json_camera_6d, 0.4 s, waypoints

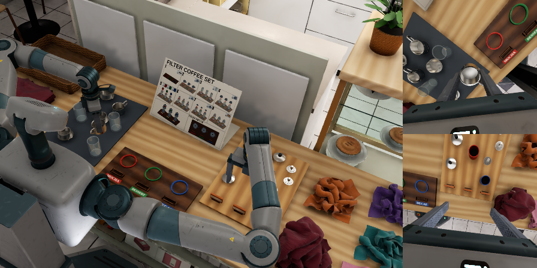R 162 190 1394, -4 68 73, 89 36 -29, 128. L -447 -42 1684, -4 67 74, 33 71 -63, 59. Base. Camera 1381, 3 -68 -73
{"right": {"position": [0.162, 0.190, 1.394], "rotation": [0.464, -0.636, 0.617, 0.885, 0.362, -0.292], "gripper": 0.128}, "left": {"position": [-0.447, -0.042, 1.684], "rotation": [0.945, -0.217, 0.245, 0.325, 0.706, -0.629], "gripper": 0.059}, "base": [0.000, 0.000, 0.000]}

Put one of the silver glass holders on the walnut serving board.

{"right": {"position": [0.162, 0.190, 1.394], "rotation": [0.464, -0.637, 0.616, 0.885, 0.362, -0.293], "gripper": 0.128}, "left": {"position": [-0.308, 0.032, 1.636], "rotation": [0.651, -0.541, 0.533, 0.759, 0.493, -0.426], "gripper": 0.056}, "base": [0.000, 0.000, 0.000]}
